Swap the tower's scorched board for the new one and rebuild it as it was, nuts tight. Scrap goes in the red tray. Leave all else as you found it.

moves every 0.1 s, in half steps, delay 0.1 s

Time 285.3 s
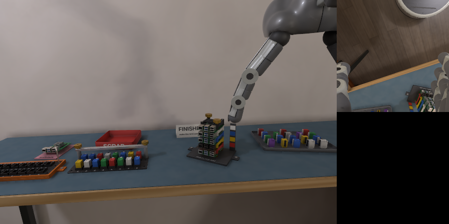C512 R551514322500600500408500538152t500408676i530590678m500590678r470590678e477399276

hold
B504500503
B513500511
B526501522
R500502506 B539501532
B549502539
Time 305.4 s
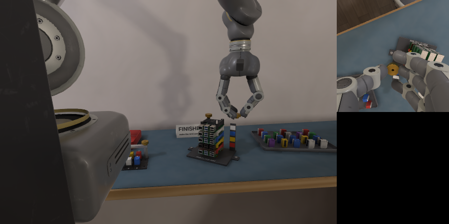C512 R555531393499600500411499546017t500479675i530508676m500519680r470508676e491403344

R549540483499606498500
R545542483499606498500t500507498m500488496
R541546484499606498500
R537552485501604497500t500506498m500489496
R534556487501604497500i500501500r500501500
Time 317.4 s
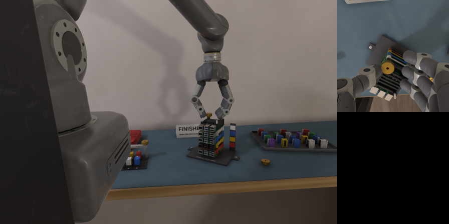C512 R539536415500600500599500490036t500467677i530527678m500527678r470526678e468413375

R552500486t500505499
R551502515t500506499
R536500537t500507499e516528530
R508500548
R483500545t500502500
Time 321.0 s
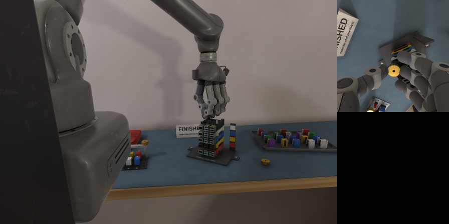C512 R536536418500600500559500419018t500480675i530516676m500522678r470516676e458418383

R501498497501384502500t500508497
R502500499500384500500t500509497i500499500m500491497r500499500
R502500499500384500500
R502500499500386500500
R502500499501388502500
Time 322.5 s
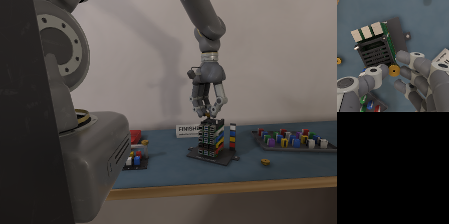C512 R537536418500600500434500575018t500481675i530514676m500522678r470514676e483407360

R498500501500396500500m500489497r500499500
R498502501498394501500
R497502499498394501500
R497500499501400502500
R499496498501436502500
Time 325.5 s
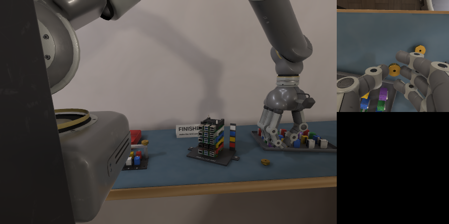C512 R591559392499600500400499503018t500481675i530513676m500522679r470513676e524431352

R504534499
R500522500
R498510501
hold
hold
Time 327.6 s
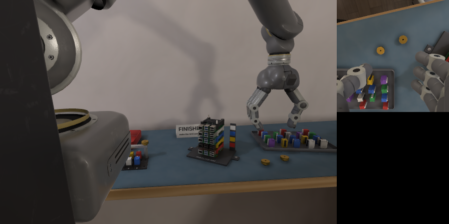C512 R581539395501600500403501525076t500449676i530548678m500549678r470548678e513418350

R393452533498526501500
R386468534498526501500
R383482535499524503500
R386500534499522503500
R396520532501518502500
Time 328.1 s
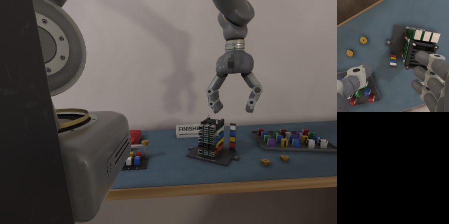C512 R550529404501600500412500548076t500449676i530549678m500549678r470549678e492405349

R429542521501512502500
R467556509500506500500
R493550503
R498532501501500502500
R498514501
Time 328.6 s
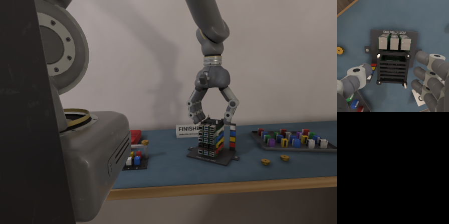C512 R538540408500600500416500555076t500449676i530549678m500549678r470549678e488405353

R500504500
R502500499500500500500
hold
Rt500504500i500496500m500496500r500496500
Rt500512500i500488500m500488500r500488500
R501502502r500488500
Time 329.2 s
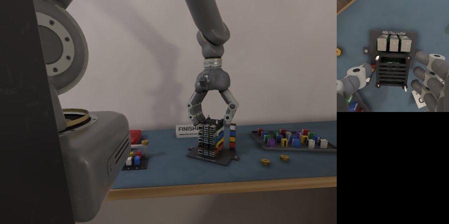C512 R537541408500600500416500555074t500450676i530547678m500548678r470547678e489406354

Rt500507500i500494500m500494500r500494500
Rt500503500
Rt500506499i500498499m500499499r500498499
Rt500509498i500495499m500496499r500495499
R500492500
R500484500t500510498i500493499m500495499r500493499
R500478500
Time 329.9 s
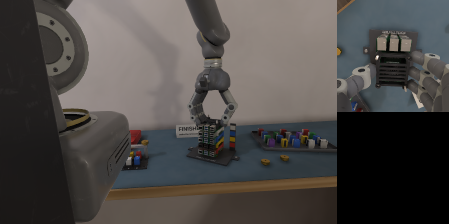C512 R538541408500600500416500555055t500459675i530540678m500538678r470540678e489406354

R500476500
R500474500
R500470500
R497458499
R492448495
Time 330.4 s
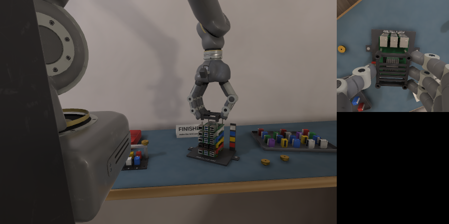C512 R538534408500600500416500555055t500459675i530539678m500537678r470539678e486403351

R470444477
R443450458
R421482441
R413522435
R419562441
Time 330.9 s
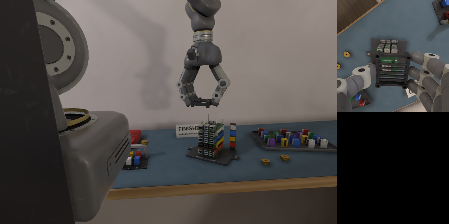C512 R526522400500600501416500555055t500459675i530539678m500537678r470539678e474396338

R434588451
R449606464
R464614473
R478614483
R487604490
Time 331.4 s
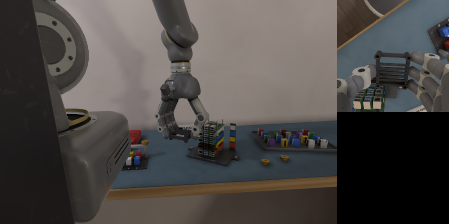C512 R509547388500600500416500555055t500459675i530539678m500537678r470539678e475397342

R493580494
R497554497
R499534498
R500520500
R501508502
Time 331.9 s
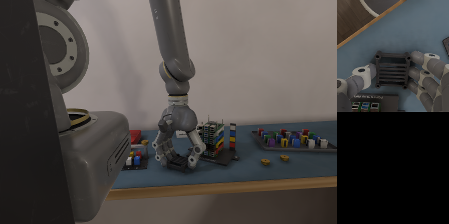C512 R507567386500600500416500555055t500459675i530539678m500537678r470539678e486406357

hold
R500500500
hold
Rt500507499i500495500m500497500r500495500
Rt500502500i500498500m500499500r500498500
R500502500t500499500i500501500m500501500r500501500
Rt500498500i500502500m500502500r500502500
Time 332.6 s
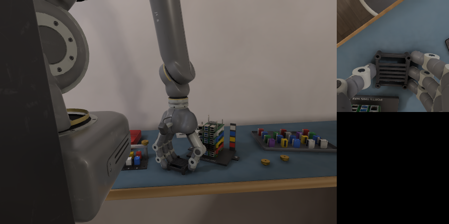C512 R507568386500600500416500555056t500459676i530539678m500538678r470539678e487407357

R500500500t500497500i500504500m500504500r500504500
R500488500t500496500i500505500m500505500r500505500
R500472500t500491500i500509500m500509500r500510500
R500454500t500493500i500507500m500508500r500508500
R503438503r500505500
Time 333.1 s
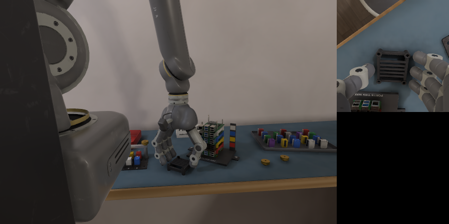C512 R507564386500600500416500555068t500453676i530546678m500544678r470546678e485405355

R514416509501500502500
R529400519
R548400529
R564410542499500503500
R579428553500500504500
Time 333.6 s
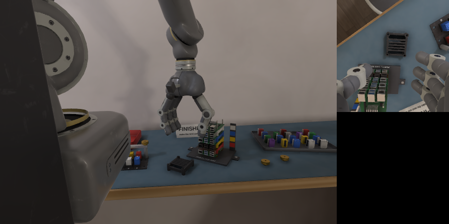C512 R515540391499600501416499555075t500449676i530549678m500548678r470549678e475397340

R589450558
R582490552501500502500
R564526542
R537552524e539530545
R512562508
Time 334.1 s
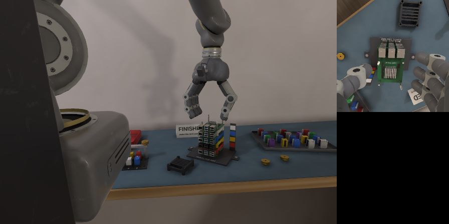C512 R535535404497600501416497555075t500449676i530549678m500548678r470549678e485401347

R500550500
R499532498
R499514498
R498504501
hold
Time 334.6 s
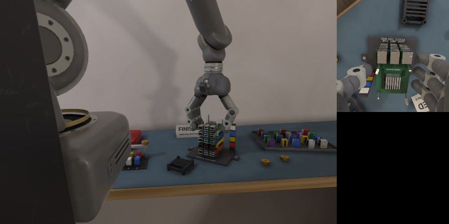C512 R535545404497600501416497555075t500449676i530549678m500548678r470549678e490406352

hold
R500502500t500504500i500496500m500496500r500496500
Rt500512500i500488500m500488500r500488500
R500502500i500488500r500488500
Rt500501500i500499500m500499500r500499500
Rt500503500i500500499m500500499r500501500
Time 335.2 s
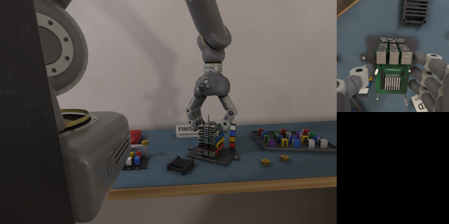C512 R535545405497600501416497555061t500456676i530541678m500541678r470541678e490406353

Rt500506499i500499500m500498500r500499500
R500494500t500508499i500496500r500496500
R500488500i500496500m500496500
R500482500t500507499i500495499m500495499r500496499
R500480500r500496499
R500480500
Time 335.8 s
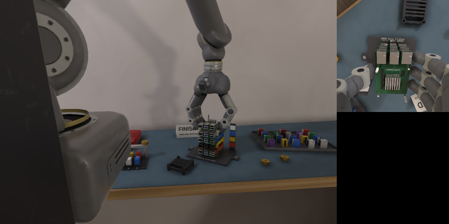C512 R535543405497600502416497555060t500457676i530541678m500541678r470541678e489405352

R500480500
R500476500
R500470500
R500472500
R500478500
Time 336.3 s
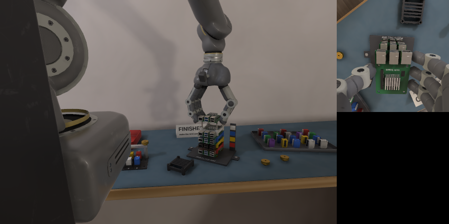C512 R535536404497600502416497555060t500457676i530540678m500540678r470541678e486403349

R500486500
hold
hold
hold
R492492495
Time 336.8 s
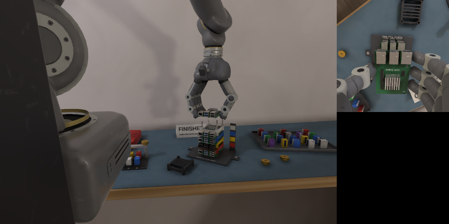C512 R535533404497600502416497555060t500457676i530540678m500540678r470541678e485402347

R479484485
R452486465
R428496449
R416520438
R413544435
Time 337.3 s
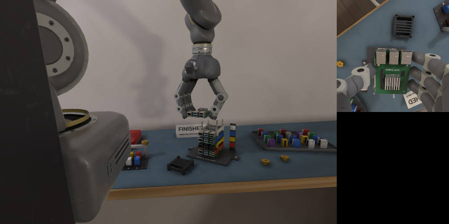C512 R523531396498600502416497555060t500457676i530540678m500540678r470541678e477398341

R424572444
R437592454498500501500
R458602469
R476602482
R487580490
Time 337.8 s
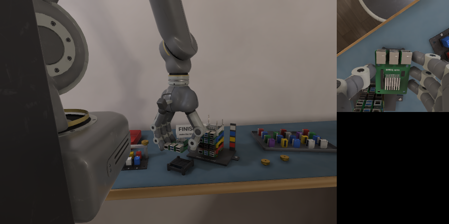C512 R506555383498600501416498555060t500457676i530540678m500540678r470541678e477398343

R494554496
R497534499500500500500
R500520500
R501508502
hold
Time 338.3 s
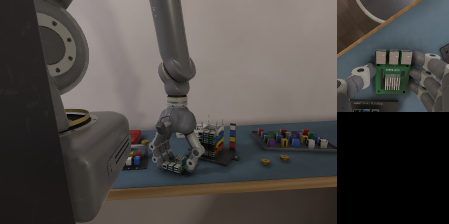C512 R505567382497600501417497555060t500457676i530540678m500540678r470541678e486405354

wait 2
R500502500t500504500i500498500m500498500r500498500
Rt500499500i500499500m500499500r500499500
R500502500t500498500i500502500m500502500r500502500
R500500500t500497500i500503500m500503500r500503500
R500490500t500497500i500505500m500505500r500505500
R500474500t500493500i500507500m500507500r500507500
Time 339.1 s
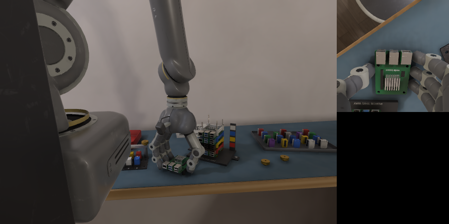C512 R505567383497600501417497555064t500455676i530542678m500542678r470542678e487405354

R502456499t500494500
R503442503
R513422512
R528408521
R544408535499500498500
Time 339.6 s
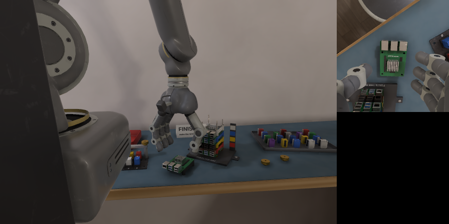C512 R507550384498600501416497555076t500449676i530548678m500548678r470548678e478399344

R559416548
R573432560497500499500
R584448566
R590470570499500498500
R586490567
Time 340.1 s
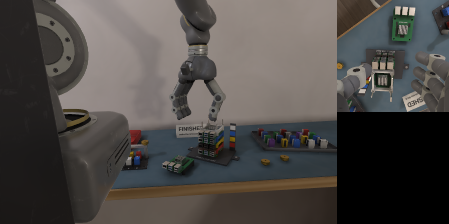C512 R526531399499600500416499555076t500449676i530548678m500548678r470548678e476397341

R563522551499500498500
R538550530
R516564513
R503562503
R497546499
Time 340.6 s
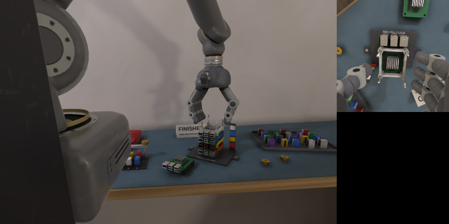C512 R538541409499600499416500555076t500449676i530548678m500548678r470548678e489406353

R497530499
R499514498
hold
hold
hold
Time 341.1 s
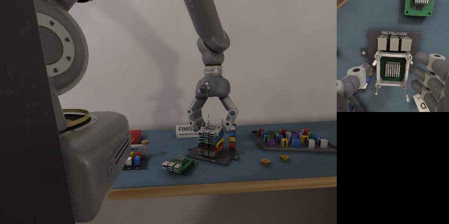C512 R538547408500600500416500555076t500449676i530548678m500548678r470548678e491408356

Rt500508500i500492500m500492500r500492500
R500502500t500512500i500488500m500488500r500488500
Rt500512500i500488500m500488500r500488500
Rt500501500i500499500m500499500r500499500
Rt500503499i500499500m500499500r500499500
R500498500t500507499i500497500m500499500r500498500
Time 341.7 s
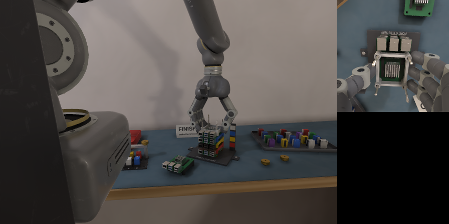C512 R538547408500600500416500555057t500458676i530539678m500538678r470539678e491408356

R501490502t500510498i500495499m500496499r500495499
R500480500
R500468500t500510498i500493499m500495499r500493499
R500460500
R500464500
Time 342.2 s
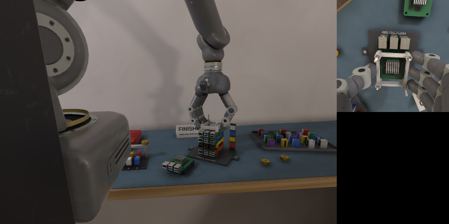C512 R538543409500600500416500555055t500459676i530540678m500538677r470539678e490407354

R500472500m500496500
R500476500
R498472501
R499462503
R492454507
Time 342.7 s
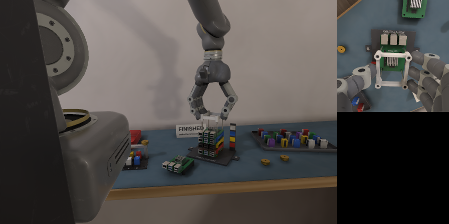C512 R537534409500600500416500555055t500459676i530539678m500537678r470539678e486404351

R465464525
R435480547
R416508561
R411532565
R414556561
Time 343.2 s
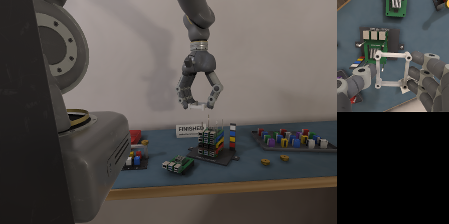C512 R525528418500600500416500555055t500459676i530539678m500537678r470539678e480402351

R423572556
R436588546
R450600537
R465602525
R478596515
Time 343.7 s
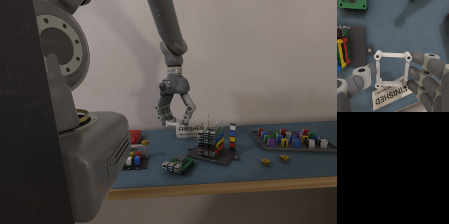C512 R506549432500600499416500555055t500459676i530539678m500537678r470539678e480410367

R491574505
R499552503
R502532499
R502518499
R499508498
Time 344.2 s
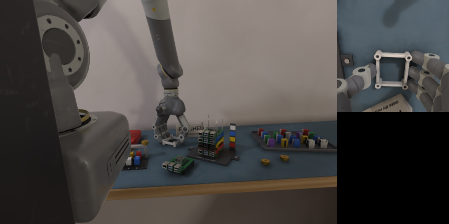C512 R503567434500600499416500555055t500459676i530539678m500537678r470539678e483420378

hold
hold
hold
R500502500t500505500i500497500m500498500r500497500
Rt500499500i500499500m500499500r500499500
Rt500498500i500502500m500502500r500502500
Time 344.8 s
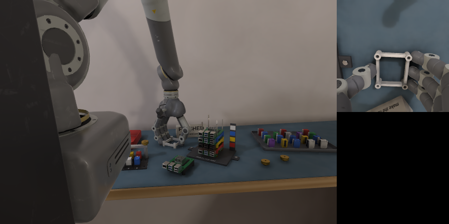C512 R502568434500600500416500555055t500459676i530539678m500537678r470539678e484420378

R500500500t500498500i500503500m500503500r500503500
R500490500t500497500i500505500m500505500r500505500
R500474500t500493500i500508500m500509500r500509500
R502454499t500492500i500507500m500509500r500508500e481476479
R504438499e479468469
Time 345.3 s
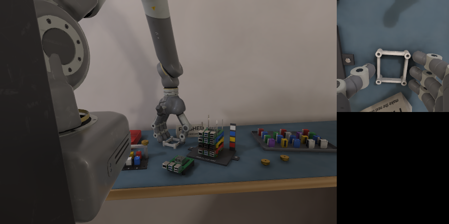C512 R503564434500600500416500555067t500454676i530545678m500544678r470545678e483418377

R508418493
R519402484
R533396470501500502500i500501500
R546402458
R561416446
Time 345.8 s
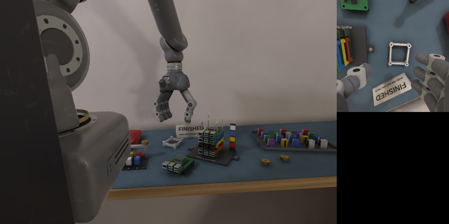C512 R508540429499600501416499554076t500449676i530548678m500548678r470549678e478407363

R572432437499500503500
R582454429
R586478423
R578514431501502502500
R564546445
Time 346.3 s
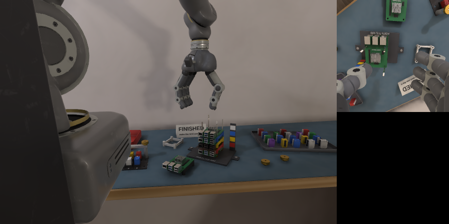C512 R529527411498600502416497554076t500449676i530549678m500548678r470549678e479400347

R539564468
R511570489
R497568499
R498562501
R500548500
